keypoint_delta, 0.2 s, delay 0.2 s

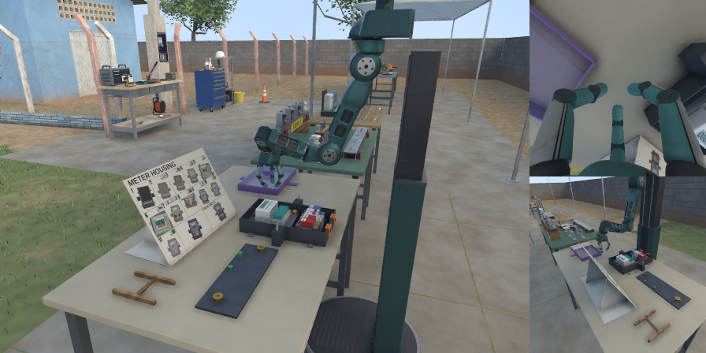R 28 562 1469, 9 100 3, -16 4 -99, 36, tips 0 -27 153, 23 13 152, -23 13 152. Base. Camera 646, 0 34 94, 100 0 0

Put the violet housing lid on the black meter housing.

R504506620506501496479502504t500500500i500500500m500500500 B500500500
